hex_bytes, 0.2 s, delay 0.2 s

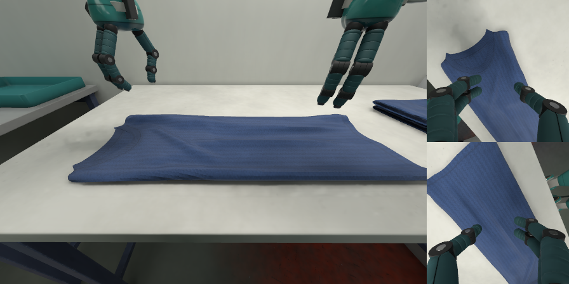R 212 79 265, 0 100 0, -49 0 -87, 55, tips 0 -37 145, 12 36 147, -12 35 146. L -170 77 346, 0 100 0, 50 0 87, 55, tips 0 37 146, 12 -36 146, -12 -35 146. Base. Head 0 36. Camera 1019, 0 59 81, 100 0 0

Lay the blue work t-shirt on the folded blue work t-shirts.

7A38E98468088049919018008008008008008008008008006FE91683F7FA818992900800800800800800800800800800800800800800800
